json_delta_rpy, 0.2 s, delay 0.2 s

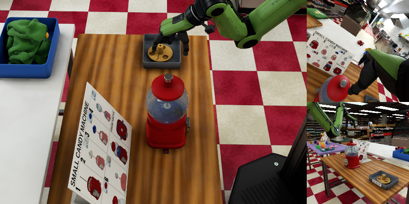R 516 -280 447, 6 -3 -100, 87 -49 6, 58, tips 15 -3 124, 15 97 125, 6 43 75, -10 41 66. Base. Camera 991 616 1406, -27 -58 -77, -91 41 1

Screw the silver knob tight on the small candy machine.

{"done": true}
